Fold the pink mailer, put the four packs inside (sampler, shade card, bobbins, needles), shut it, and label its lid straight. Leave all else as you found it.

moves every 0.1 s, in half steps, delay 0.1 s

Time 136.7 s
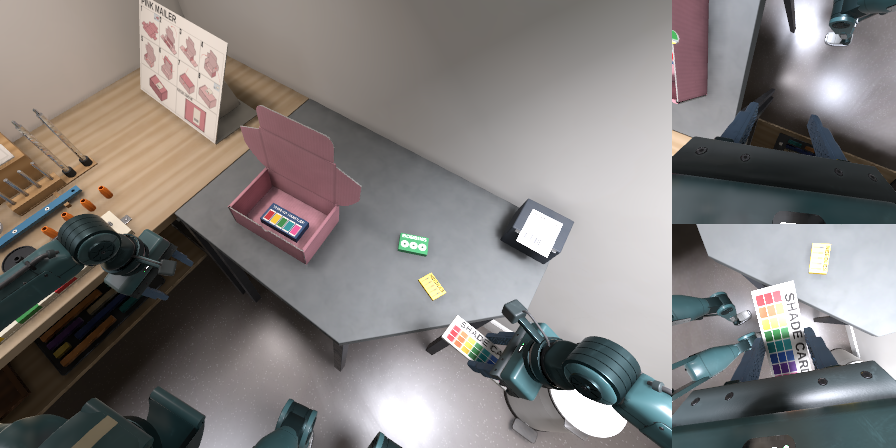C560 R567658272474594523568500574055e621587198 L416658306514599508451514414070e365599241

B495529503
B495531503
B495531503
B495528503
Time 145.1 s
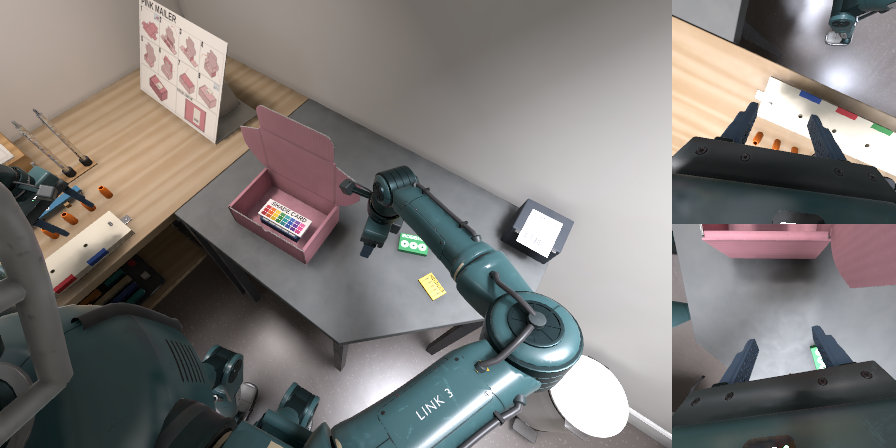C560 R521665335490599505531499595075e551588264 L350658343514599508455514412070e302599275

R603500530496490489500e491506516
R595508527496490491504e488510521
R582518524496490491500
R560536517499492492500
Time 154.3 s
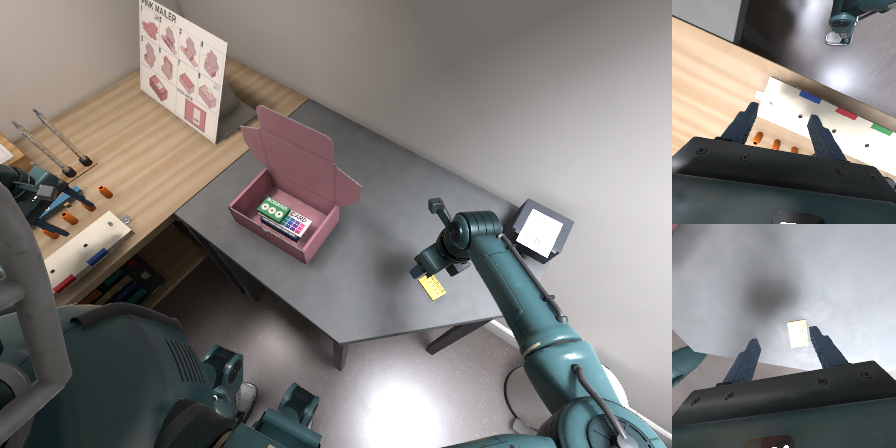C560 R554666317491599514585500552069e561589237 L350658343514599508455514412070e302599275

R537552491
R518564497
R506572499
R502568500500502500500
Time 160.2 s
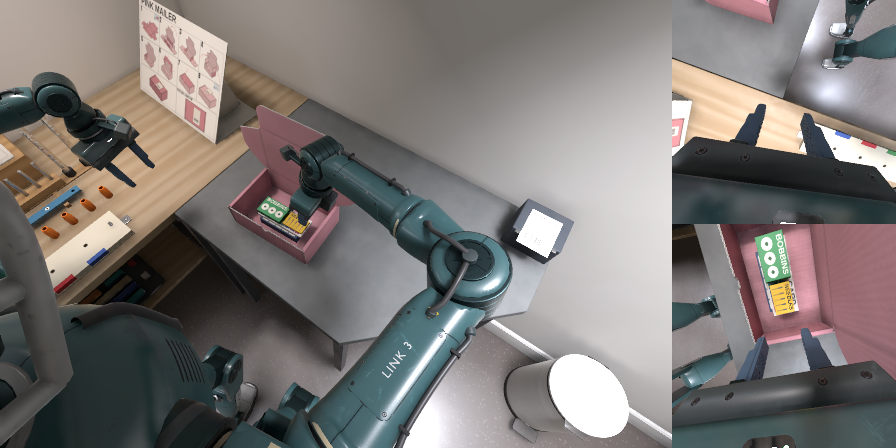C560 R487653343483598512552499585043e542583275 L391644368519598495451505413046e324587326

R564444451501500506497 L585472551493504495496e577478563
R561446458501500504500 L585472551493504497500
R556450471503498504500 L585472551493504497500
R547460499503498506500 L585478551495502495500
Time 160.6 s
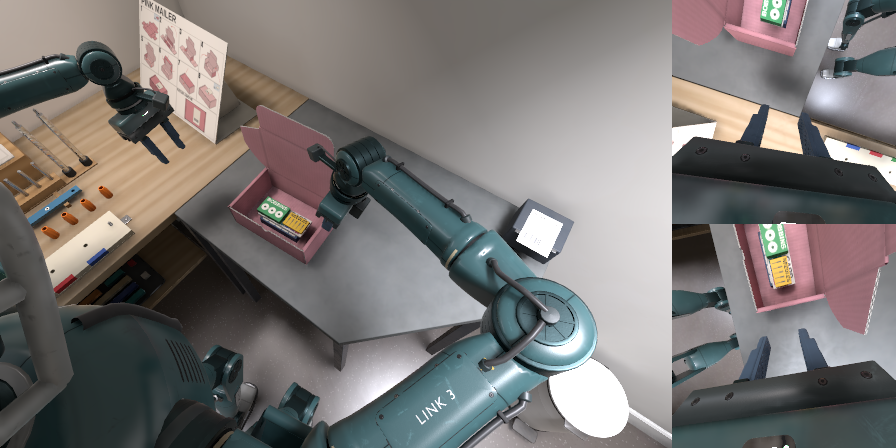C560 R499642335479597513553500585040e550580264 L407639377521597489449501414042e338584336

R538472528503500506500 L587484553495500493500
R523482559503500506500 L587490555495500493500
R515490581503500508500 L587494555497500492500
R509494592503500508500e463506562 L585496553497500492500e612504522
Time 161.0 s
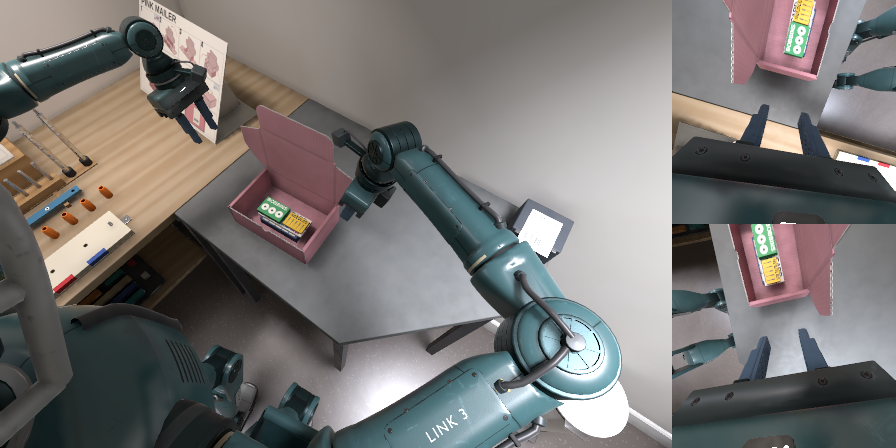C560 R507636340476596515552500585040e551580262 L425635389524596484448499415042e358584345

R509496590505500507500e458506561 L580496548497500492500e612502514
R505498558 L551498531
R501500526 L519500515
R499498506 L501498506
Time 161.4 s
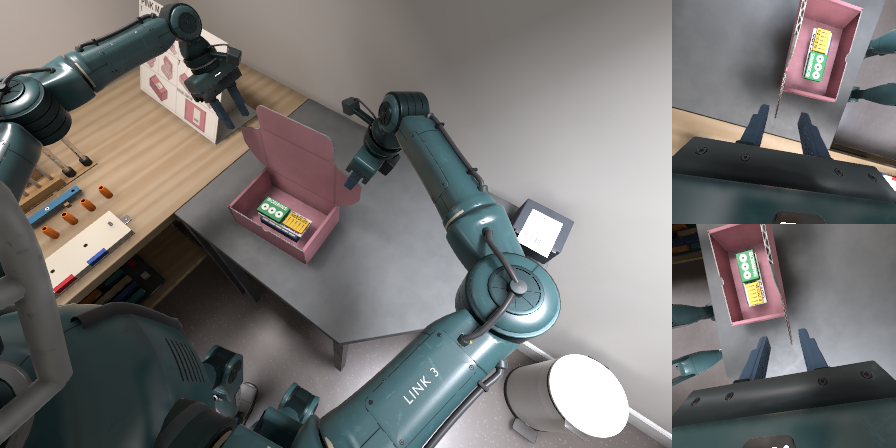C560 R509635357471594517552500586040e543582274 L442635398528594481448499415042e381585348

hold
hold
L500500500
R498504500 L500502500
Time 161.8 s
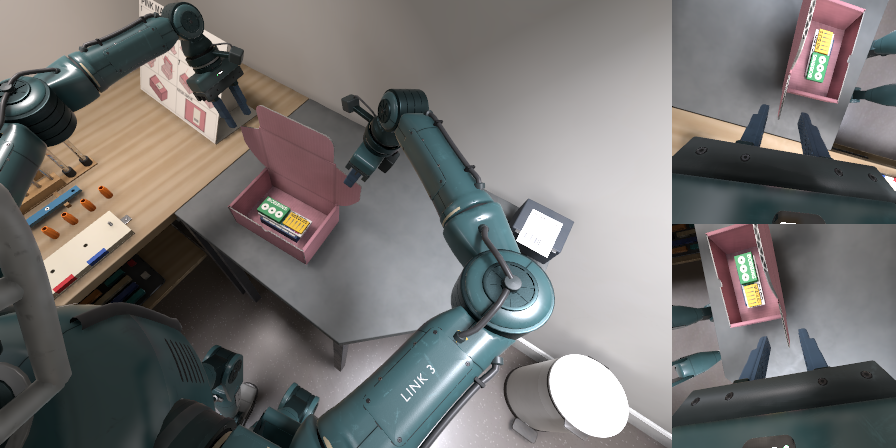C560 R509635357471594518552500586040e543582274 L442634399529594482448500415042e381585348

R492520503 L506520497
R489540508 L513540492
R487550508498502500500 L517550491
R485546509 L515548493
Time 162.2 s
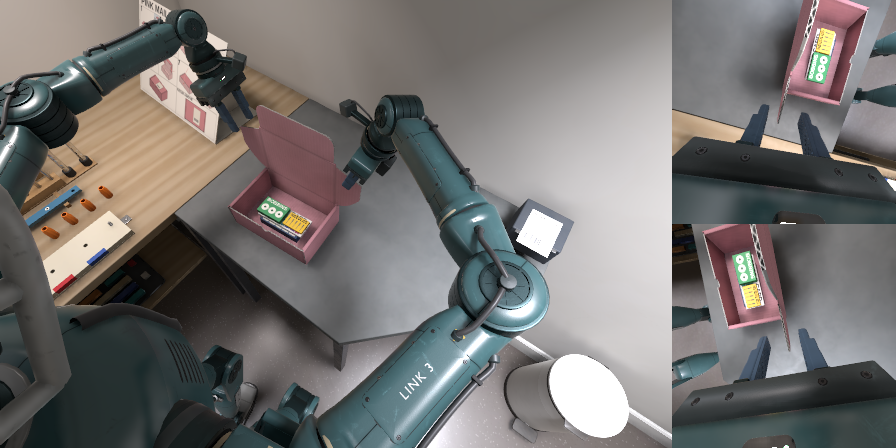C560 R507639358471594518552500586040e543584275 L443638398529594482448500415042e381587349

R491528506 L511530494
hold
R500500500
R500500498500500502460 L498498500500500500460
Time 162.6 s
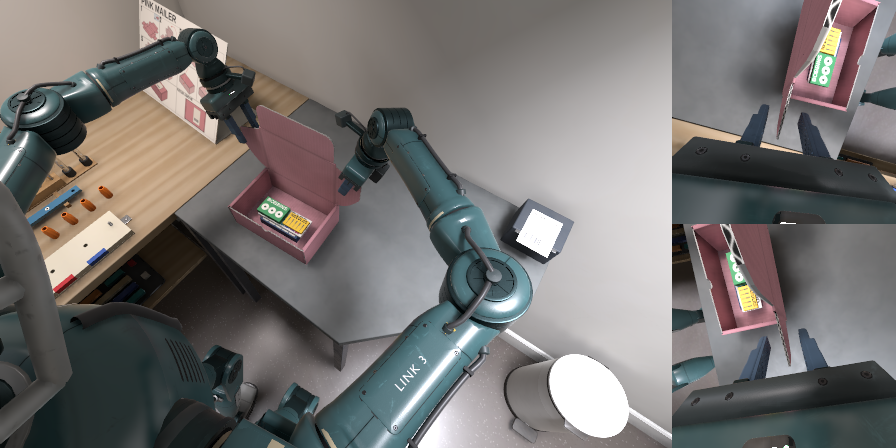C560 R505645359471594517553500585040e541587277 L445645396529594482448500415042e381590349

L498500500498500500460
R500500500500500500500 L500500500498500500461
hold
hold
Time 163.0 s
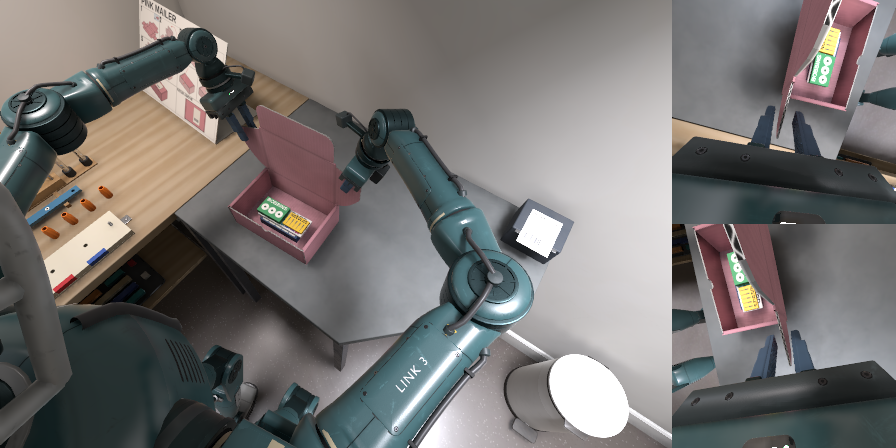C560 R505645359471594517552501585012e542587276 L445645396529594481448499415017e382590349

hold
hold
hold
hold
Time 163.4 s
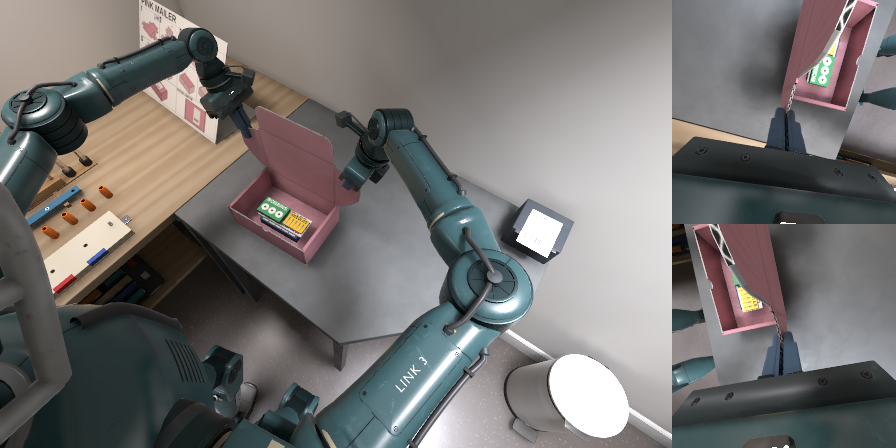C560 R505645359471594517553501585002e542587276 L445645396528594481448499415002e382590349

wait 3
L502500500
hold
hold
R495502495500520500500 L499502494502480500500
R490504492500542500500e513480481 L496504489502460500500
R488504488500550500500 L495504485502450500500e438488497
R488506490498552500500 L497504484500448500500e448482495
